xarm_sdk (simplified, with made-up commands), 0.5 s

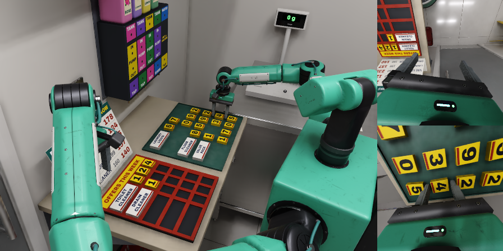R 584 -518 924, 0 0 -100, 97 23 0, 53. L 520 358 1211, 0 0 -100, 0 100 0, 110. Camera 65 701 1730, 41 -72 -56, -85 -52 5
right.set_servo_cartesian([584.0, -518.0, 924.2, 179.8, 0.0, 103.4])
right.set_gripper_position(407)
left.set_servo_cartesian([520.3, 358.3, 1211.0, 179.9, -0.1, -180.0])
left.set_gripper_position(850)

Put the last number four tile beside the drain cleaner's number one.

right.set_servo_cartesian([583.7, -517.9, 923.5, 179.7, 0.0, 103.3])
right.set_gripper_position(35)
left.set_servo_cartesian([520.1, 358.2, 1211.2, 180.0, -0.1, -180.0])
